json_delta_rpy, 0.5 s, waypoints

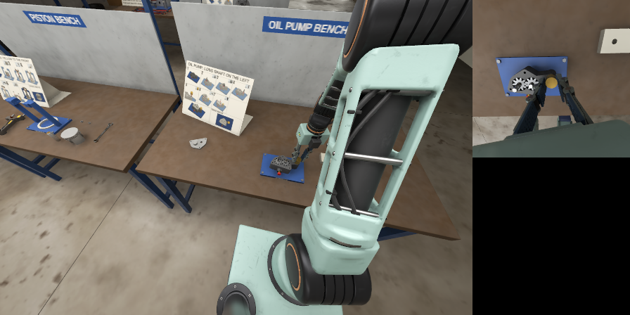R 457 -37 86, -1 0 -100, 24 -97 0, 27. Base. Camera -9 151 672, 56 13 -82, 22 -98 0

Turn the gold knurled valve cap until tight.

{"arm": {"position": {"x": -0.1, "y": 0.2, "z": 0.0}, "rotation": {"roll": -0.4, "pitch": -0.1, "yaw": 4.6}, "grip": 0.26}}
